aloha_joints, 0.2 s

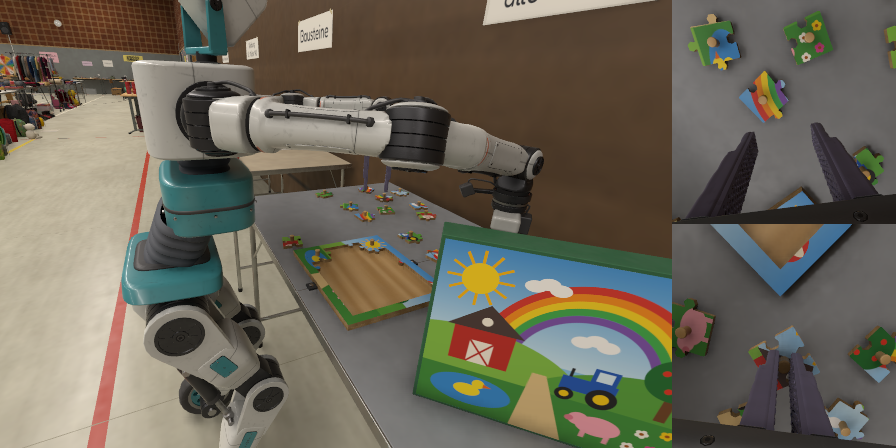R joints 92 47 -106 60 -82 77 -115, 568 -416 71, 1 0 -100, 80 60 1, 12. L joints 86 12 -82 58 83 -94 -76, 582 90 128, 0 0 -100, 86 -51 0, 58. Torso joints 324. Base. Camera -20 -818 458, 41 82 -40, 90 -43 4
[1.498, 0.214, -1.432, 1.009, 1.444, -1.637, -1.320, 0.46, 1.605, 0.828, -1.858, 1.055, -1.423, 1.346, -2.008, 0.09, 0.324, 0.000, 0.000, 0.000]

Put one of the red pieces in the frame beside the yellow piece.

[1.502, 0.215, -1.439, 1.011, 1.449, -1.634, -1.319, 0.46, 1.674, 0.850, -1.921, 1.244, -1.413, 1.332, -1.694, 0.00, 0.324, 0.000, 0.000, 0.000]
